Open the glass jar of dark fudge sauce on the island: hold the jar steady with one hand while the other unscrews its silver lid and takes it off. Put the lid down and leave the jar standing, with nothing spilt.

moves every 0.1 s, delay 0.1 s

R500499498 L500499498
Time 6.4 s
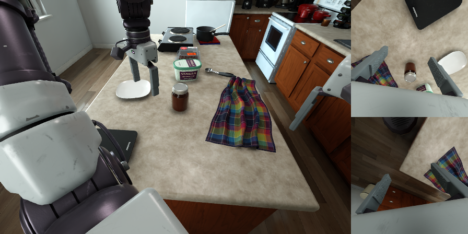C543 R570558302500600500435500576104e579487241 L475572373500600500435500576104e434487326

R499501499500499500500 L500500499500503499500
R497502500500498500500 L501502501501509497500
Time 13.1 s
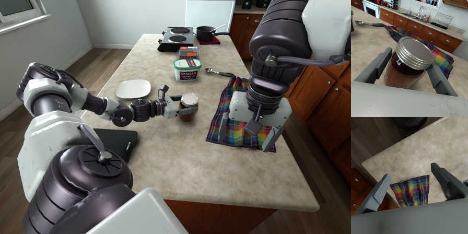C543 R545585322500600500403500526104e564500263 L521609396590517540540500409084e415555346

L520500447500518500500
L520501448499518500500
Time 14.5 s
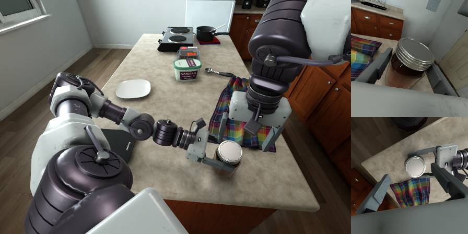C543 R545585323500600500403500526104e564500263 L548609326594517470470500405082e426565352

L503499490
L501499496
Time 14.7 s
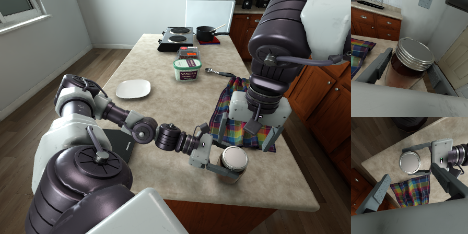C543 R544585323500600500403500526104e564500264 L550609322594517470469500405082e428567353

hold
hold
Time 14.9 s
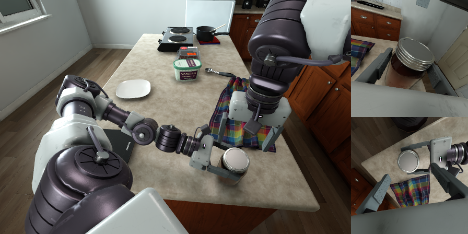C543 R544585323500600500403500526104e564500263 L550609321594517470469500405082e428567353

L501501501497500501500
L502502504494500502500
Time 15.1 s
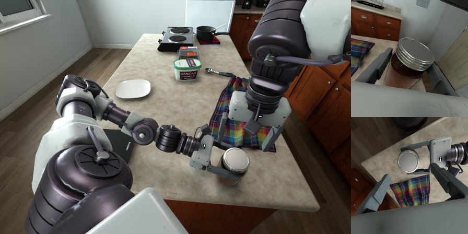C543 R544585323500600500403500526104e564500263 L550609321594517470469500405082e428567353

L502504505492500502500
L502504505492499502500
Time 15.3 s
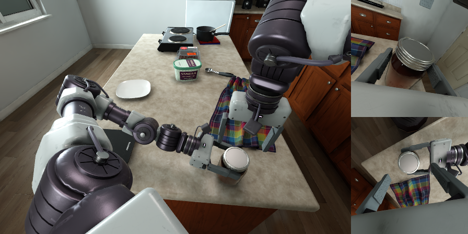C543 R544585323500600500403500526104e564500264 L550609322593517469469495405082e428567353

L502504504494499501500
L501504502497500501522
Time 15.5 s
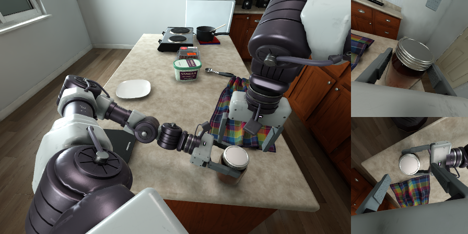C543 R544585323500600500403500526104e564500263 L551610323593516468469488406082e429567353

hold
hold
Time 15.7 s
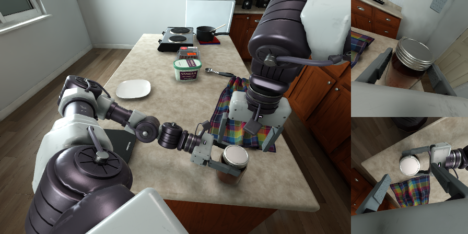C543 R544585323500600500403500526104e564500264 L551610324593516467469485406083e429567353

hold
hold
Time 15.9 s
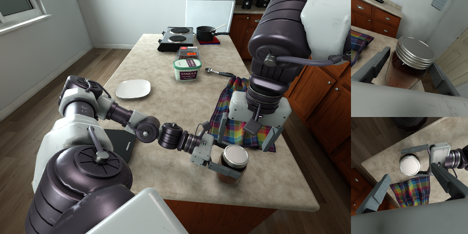C543 R544585323500600500403500526104e564500264 L551611324593516467469485406097e429568353

hold
L500500499
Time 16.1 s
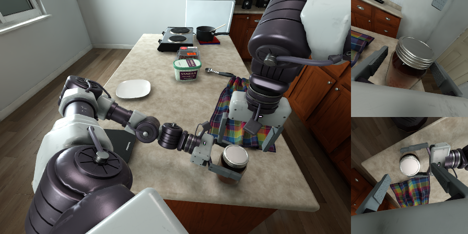C543 R544585323500600500403500526104e564500264 L551611324593516467469485406104e429568353

L501505498504499499500
L501510497508499498500
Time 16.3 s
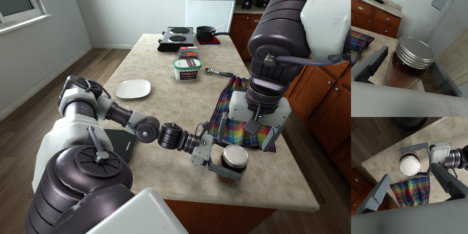C543 R544585323500600500403500526104e564500264 L551611324593516467469486406104e429568353

L501512497510500497500
L501512498510500498500
